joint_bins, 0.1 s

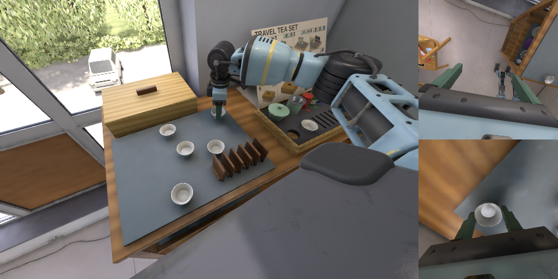R joints 116 46 -88 83 -93 89 -20, 586 -308 43, -1 0 -100, -84 55 0, 56. L joints 9 125 37 101 124 -94 30, 445 380 293, 0 0 -100, 0 -100 0, 110. Torso joints 369. Base. Head -30 51. Camera 194 -38 444, 55 -32 -78, -50 -87 0

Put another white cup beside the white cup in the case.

131 130 129 131 129 131 129 107 128 128 128 128 128 128 128 255 128 128 128 128 128 128
